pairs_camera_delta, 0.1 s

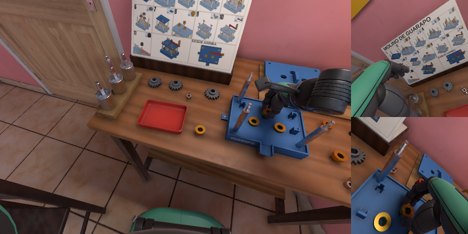R 288 -20 485, 2 56 83, 31 -79 52, 23, tips 15 26 124, 24 62 125, 5 66 125, -10 43 56, -22 42 51. L -63 -275 281, 2 58 81, -11 81 -58, 96, tips 15 12 123, 21 -106 124, 4 -106 125, -13 -107 122, -28 -104 102. Base. Head 6 46. Camera 1265, -2 -58 -81

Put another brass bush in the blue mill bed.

R: position x=+0 y=+6 z=+6 rotation rx=+0.0 ry=+0.0 rz=+0.1 grip=-15 thumb thumb_x=+0 thumb_y=+16 thumb_z=-5 index index_x=-1 index_y=-8 index_z=-2 middle middle_x=+1 middle_y=-10 middle_z=-4 ring ring_x=+0 ring_y=+0 ring_z=+0 little little_x=+0 little_y=+0 little_z=+0 | L: position x=+0 y=+0 z=+0 | base forward=+0 left=+0 turn_left=+0.0
